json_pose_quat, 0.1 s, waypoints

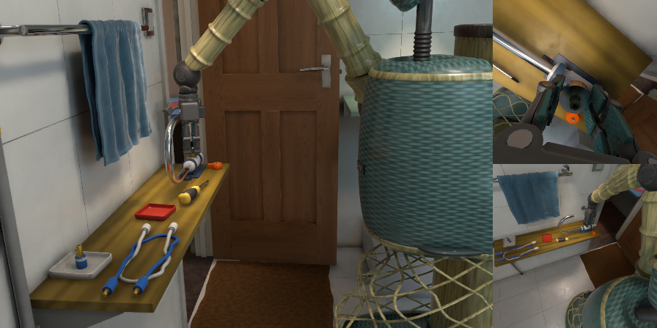R 674 -291 90, 1 0 -100, 14 -99 0, 41. Base. Camera 573 1246 457, -5 -96 -27, -100 6 -4
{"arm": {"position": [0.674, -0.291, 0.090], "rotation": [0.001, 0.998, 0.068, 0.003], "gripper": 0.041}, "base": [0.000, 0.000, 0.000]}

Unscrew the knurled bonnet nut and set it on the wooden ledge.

{"arm": {"rotation": [0.005, 0.917, 0.399, 0.001], "gripper": 0.032}, "base": [0.000, 0.000, 0.001]}
